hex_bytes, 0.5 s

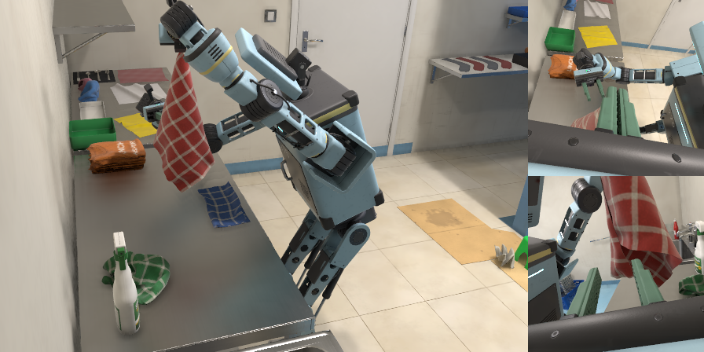R -287 661 1677, 57 -10 -82, -82 4 -57, 40. L -229 381 1539, -11 52 84, 99 0 13, 2. Base. Camera 1887, 2 46 89, 100 -3 0

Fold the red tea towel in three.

800800800800800800A1E800800800800800800F71800800800
